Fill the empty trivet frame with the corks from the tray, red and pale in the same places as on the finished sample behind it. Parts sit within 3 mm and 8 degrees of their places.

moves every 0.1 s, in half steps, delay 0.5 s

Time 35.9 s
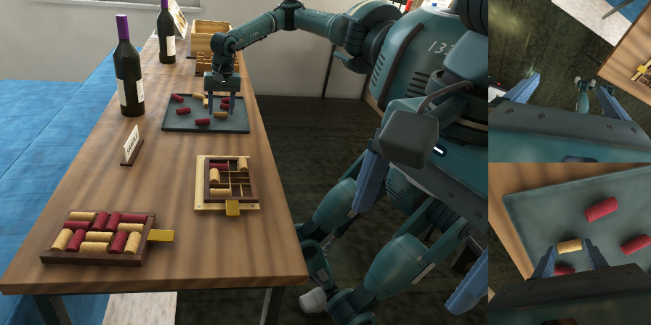C534 R491614489500600500401500486055e543543541 L541555300500600500463500593110e616498305

R498502499500500500496
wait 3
R502482496
R501460489
R501444471
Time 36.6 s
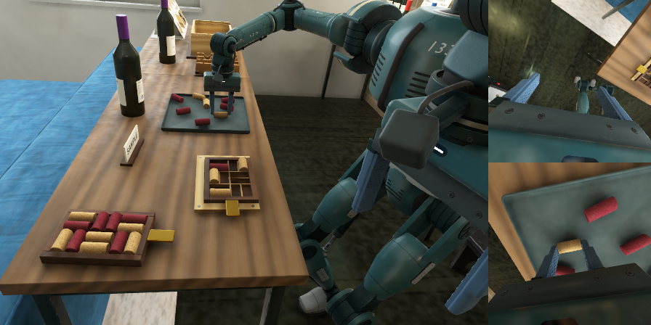C534 R490614489500600500401500486044e543543541 L541555300500600500463500593110e616498305

R502444452
R504452428501502498500e460484469
R504464415e449482459
R506478407e442484449
R505490404500502500500
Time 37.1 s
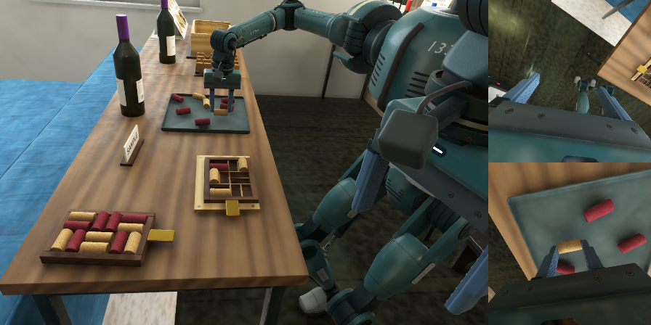C534 R490610488500600500401500486044e543543541 L541555300500600500463500593110e616498305

R506498402
R506504402
R505508404
R505510404499502502500
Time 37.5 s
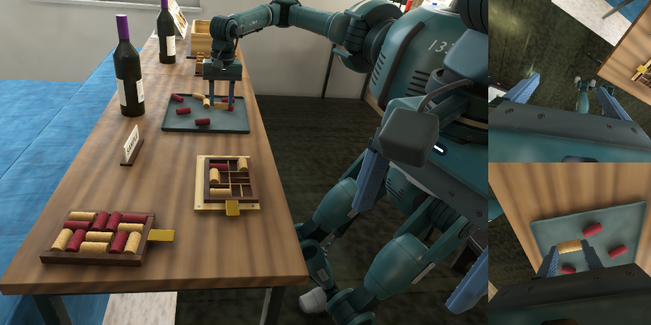C534 R491600474501600500401501487044e535540535 L541555300500600500463500593110e616498305

R505516404e457496421
R504518406
R502518414500502500500
R502520423
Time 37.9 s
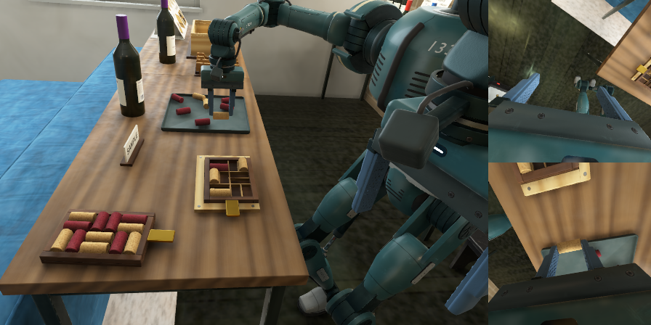C534 R492599454501600500401501488044e523539522 L541555300500600500463500593110e616498305

R504520437
R502516454497502501500
R501508476
hold
